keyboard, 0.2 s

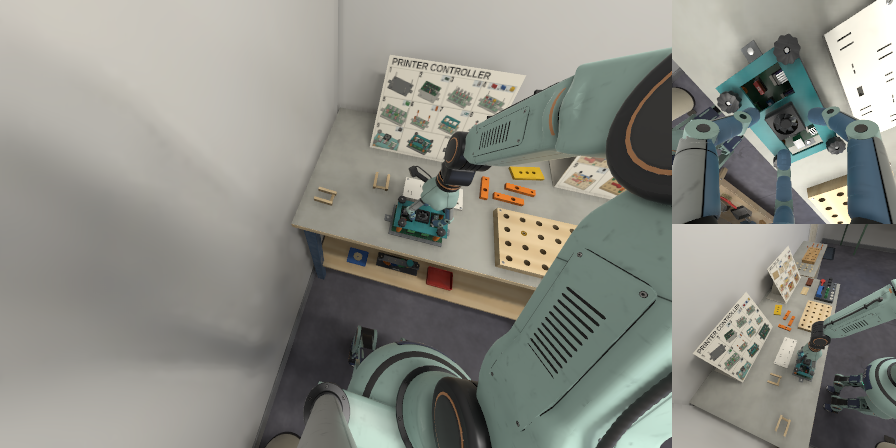R 268 585 332, 0 100 0, 97 0 23, 62, tips 0 -39 147, 34 20 147, -34 20 147. Base. Camera 669, 0 89 45, 100 0 0

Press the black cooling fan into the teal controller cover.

> a2 r37 s6 z18 thumb 0 -4 0 index 3 2 0 middle -3 2 0
